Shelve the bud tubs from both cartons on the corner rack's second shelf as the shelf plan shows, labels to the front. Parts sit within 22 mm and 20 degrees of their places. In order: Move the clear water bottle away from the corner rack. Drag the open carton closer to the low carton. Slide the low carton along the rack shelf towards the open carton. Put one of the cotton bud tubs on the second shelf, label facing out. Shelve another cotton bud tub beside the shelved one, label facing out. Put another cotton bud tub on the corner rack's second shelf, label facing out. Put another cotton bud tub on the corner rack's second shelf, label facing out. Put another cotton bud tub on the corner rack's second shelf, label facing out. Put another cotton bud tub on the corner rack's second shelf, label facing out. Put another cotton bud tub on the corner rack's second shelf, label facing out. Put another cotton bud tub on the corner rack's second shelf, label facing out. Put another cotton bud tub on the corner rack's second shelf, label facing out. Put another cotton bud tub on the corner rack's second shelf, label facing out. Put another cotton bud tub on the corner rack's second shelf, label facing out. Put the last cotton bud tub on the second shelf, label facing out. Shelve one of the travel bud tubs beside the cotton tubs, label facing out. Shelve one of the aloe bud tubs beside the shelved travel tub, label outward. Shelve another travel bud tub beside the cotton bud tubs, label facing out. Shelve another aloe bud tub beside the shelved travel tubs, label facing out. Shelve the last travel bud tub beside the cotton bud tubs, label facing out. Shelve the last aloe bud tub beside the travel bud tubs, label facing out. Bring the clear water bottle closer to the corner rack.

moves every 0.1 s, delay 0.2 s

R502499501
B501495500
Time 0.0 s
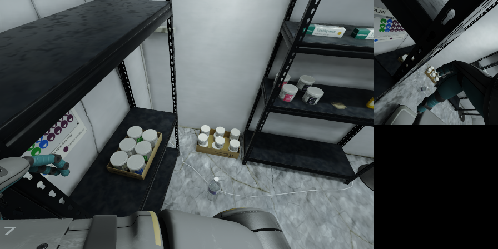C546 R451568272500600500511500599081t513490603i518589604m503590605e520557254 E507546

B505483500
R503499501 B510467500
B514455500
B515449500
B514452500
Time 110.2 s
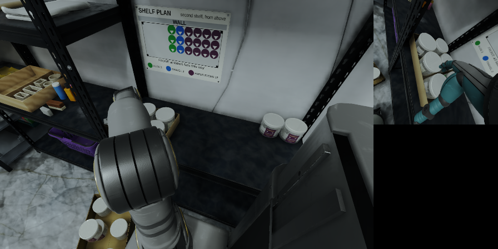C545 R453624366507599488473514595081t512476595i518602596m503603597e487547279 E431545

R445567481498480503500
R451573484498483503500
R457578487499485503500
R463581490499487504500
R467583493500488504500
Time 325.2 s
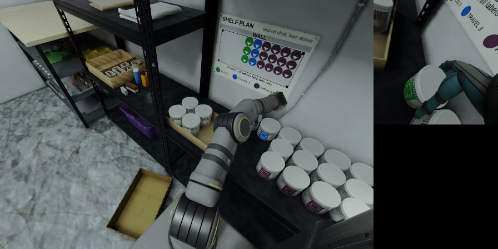C546 R588653413500600500494500600081t512481599i518603595m503600600e536589336 E452547

R489469503i500498502
R483468505t501498498m500502498
R480471505i500498501
R482478505t500499499
hold
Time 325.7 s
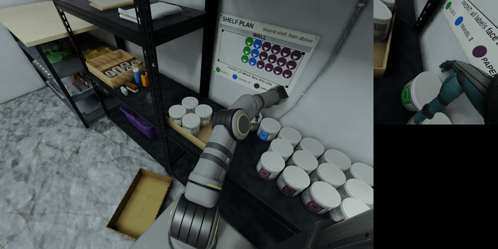C547 R586647415500600500495500600081t512478597i518604595m503602599e532586337 E452547

R494494501
hold
hold
hold
R482491503
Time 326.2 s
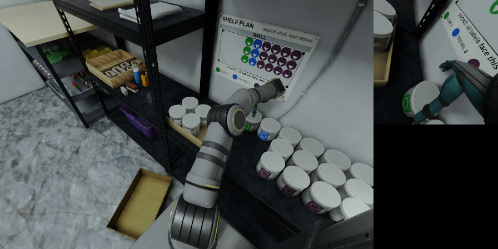C546 R581639415500600500494500600081t513476596i518602596m503603597e530581335 E452547

R463483505500501500500
R441476508e453470496
R428476508500502499500
R420480509500503500500
R416487510500503500500
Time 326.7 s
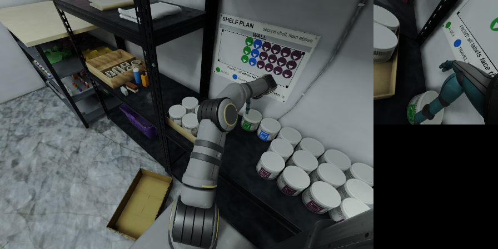C546 R570634416500600500495500600081t513476596i518602596m503603597e523576335 E452547

R415497510500503500500
R416506510500502500500
R426512508500502500500
R439514507500502500500
R461511504
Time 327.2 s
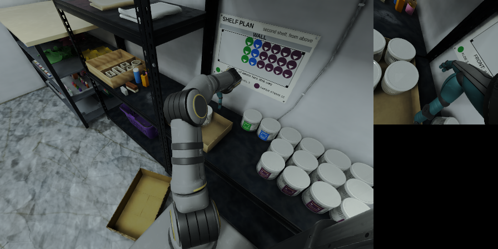C546 R538631420500600500499500600081t513476596i518602596m503603597e502566330 E452547

R479506502
R492502501
hold
hold
hold
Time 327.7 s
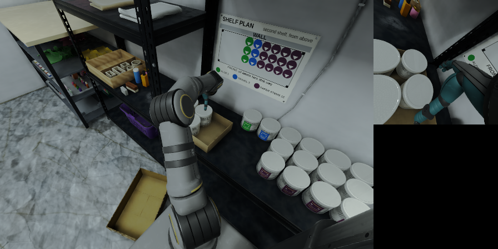C546 R525634421500600500501500600081t513476596i518602596m503603597e494565328 E452547

R500514500
R500528500e500509508
R500539500e501513511
R500541500
R500535500
R501528500t500502502i500499502m500498502
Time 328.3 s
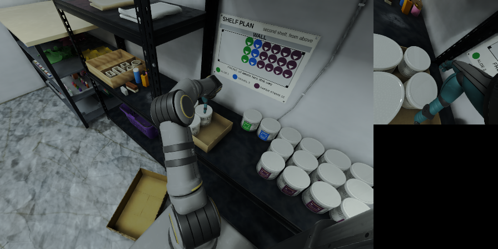C546 R525641422500600500500500600081t513476596i518602596m503603597e494567330 E452547

R500518500t500505503i500496503m500496503
R500510500i500495504m500495504
Ri500493504m500495503
Ri500493504m500495503
Rt500501501i500493504m500495503
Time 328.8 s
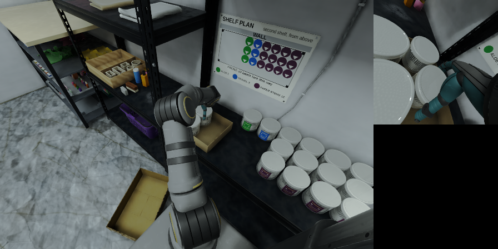C546 R525652422500600500500500600081t513480598i518599599m503599600e496571332 E452547

Rt500502501i500499500m500495503
Rt500503501m500495502
Rt500503502m500495502
Rt500498499m500495501
Rm500496501
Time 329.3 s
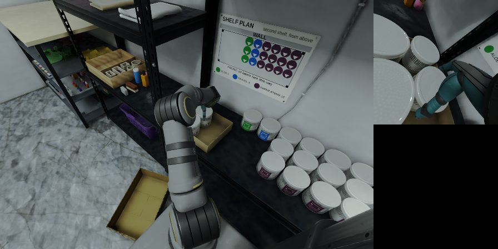C546 R525652422500600500500500600081t513482599i518594602m503592604e496571333 E452547

Rm500495500
Ri500501499m500495500
Rm500495500
Rt500501501i500498501m501500500
Rt500507503i500492503m500499500
Rt500513505i500488504m500496501
Rt500516505i500487504m500494501
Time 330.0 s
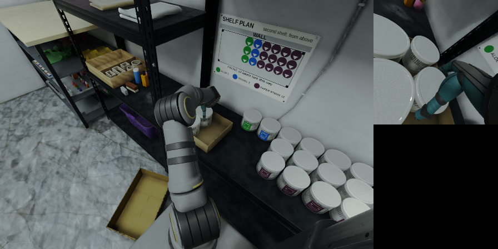C546 R525652422500600500500500600081t513481598i518592603m503584605e496571333 E452547

Rm500493500
R500499500t499513503
R500494500
R500485500
R500473501
R500461500t498510502m501491500
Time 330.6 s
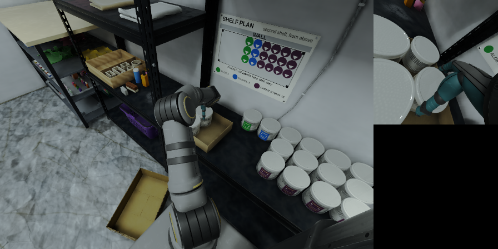C546 R525651421500600500500500600081t514486601i518590604m503585605e496570332 E452547

R500450500
R500445500
R499447500
R500457500
R500473500
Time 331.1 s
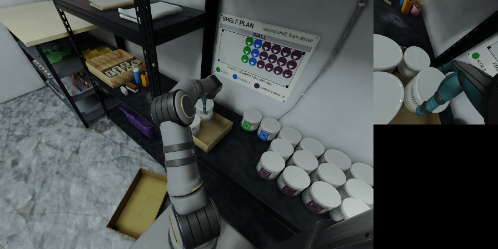C546 R525639421500600500500500600081t514486601i519590604m503585605e495566328 E452547

hold
R500495500
hold
Rt497509502i498488504
hold
